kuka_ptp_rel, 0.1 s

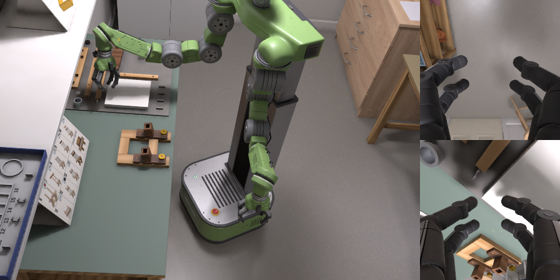R joints 21 8 56 52 129 153 -96, 553 -324 117, 9 19 -98, -95 -27 -14, 30, tips 18 -23 146, 18 23 147, -18 24 146, -18 -24 146. L joints 62 -30 69 74 120 148 29, 241 503 44, 0 0 -100, -88 47 0, 59, tips 19 38 146, 18 -38 146, -18 -38 146, -18 38 146. Torso joints 680. Base. Camera 945 1208 1579, -36 -55 -76, -89 44 10

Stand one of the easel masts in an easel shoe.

R: PTP_REL {A1 1.95, A2 4.37, A3 -2.98, A4 -2.73, A5 -0.27, A6 -1.45, A7 3.82}
R: GRIP(30.1)
L: PTP_REL {A1 -0.01, A2 -0.05, A3 0.15, A4 -0.05, A5 -0.08, A6 0.09, A7 -0.07}
L: GRIP(59.9)
